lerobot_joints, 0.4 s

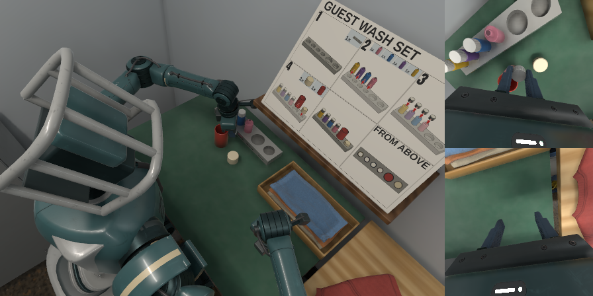R joints 112 78 -108 140 -93 84 -119, 328 -274 122, 17 0 -99, 0 -100 0, 64. L joints 85 32 -82 98 76 -91 20, 507 111 114, 20 0 -98, -69 -71 -14, 27. Torso joints 279. Base. Camera 41 -383 939, 38 45 -81, 79 -61 4
{"right_j1.pos": 112.3, "right_j2.pos": 77.8, "right_j3.pos": -108.2, "right_j4.pos": 139.6, "right_j5.pos": -92.6, "right_j6.pos": 84.0, "right_j7.pos": -118.6, "right_grip.pos": 58, "left_j1.pos": 85.5, "left_j2.pos": 31.5, "left_j3.pos": -81.7, "left_j4.pos": 97.7, "left_j5.pos": 76.3, "left_j6.pos": -91.5, "left_j7.pos": 20.4, "left_grip.pos": 24, "t1.pos": 279.5, "forward.pos": 0.0, "left.pos": 0.0, "turn_left.pos": 0.0}

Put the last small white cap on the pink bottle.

{"right_j1.pos": 112.4, "right_j2.pos": 77.8, "right_j3.pos": -108.1, "right_j4.pos": 139.6, "right_j5.pos": -92.5, "right_j6.pos": 84.1, "right_j7.pos": -118.6, "right_grip.pos": 58, "left_j1.pos": 87.1, "left_j2.pos": 27.5, "left_j3.pos": -82.0, "left_j4.pos": 81.5, "left_j5.pos": 81.0, "left_j6.pos": -91.9, "left_j7.pos": 12.7, "left_grip.pos": 1, "t1.pos": 278.9, "forward.pos": 0.0, "left.pos": 0.1, "turn_left.pos": 0.0}
